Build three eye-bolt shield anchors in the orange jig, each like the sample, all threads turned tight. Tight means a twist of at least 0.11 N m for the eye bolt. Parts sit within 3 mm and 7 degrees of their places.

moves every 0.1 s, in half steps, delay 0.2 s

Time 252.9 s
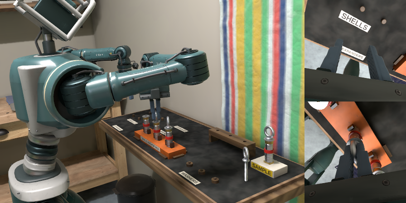C515 R496595533499600500600501505008e525536463 L464592609500600500568500427042e391539629

R500500500500614500500
R500500500500620500500
R500500500500620500500e496484503
R500500500500620500500
R500500500500620500500
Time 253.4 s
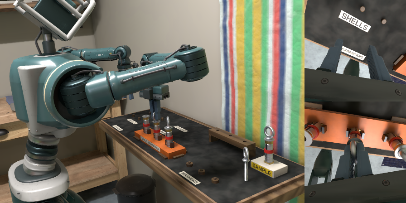C515 R495595533499600500561500421008e524533463 L464592609500600500568500427042e391539629

R500500500500620500500e495480502
R500500500500620500500
R500500500500620500500
R500500500500620500500
R500500500500620500500e495482502
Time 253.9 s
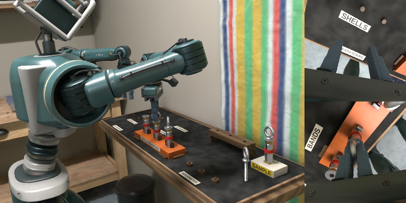C515 R495596533499600500456500410008e523529463 L464592609500600500568500427042e391539629

R500500500500620500500
R498500499500622500500
R498500499499622502500e493480505
R498500499499620502500
R497500501500620500500
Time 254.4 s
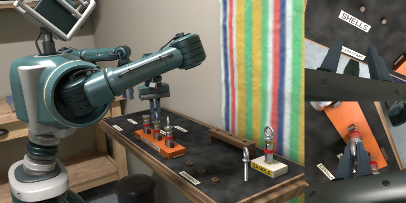C515 R496596533500600500400500501008e522524463 L464592609500600500568500427042e392539629

R497500501500620500500e491478505
R498500499499620502500
R498500499499620502500
R497500501499620502500e487472505
R497500501499620502500
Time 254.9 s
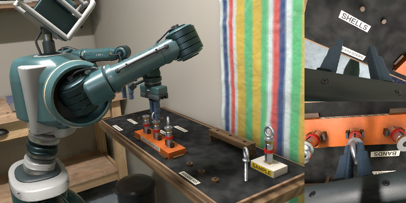C515 R496596533500600500456500590008e520519464 L464592609500600500568500427042e392539629

R497500501499620502500
R498500499499620502500
R498500499500608500500
R497500501500588500500
R498500499499558502500
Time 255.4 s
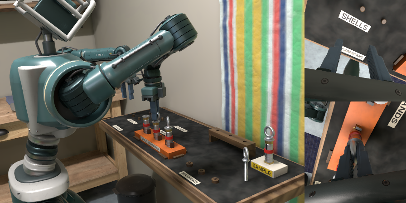C515 R496596533500600500561500579008e516511466 L464592609500600500568500427042e391539629

R500500500501526503500
hold
hold
hold
R497500501499500502537
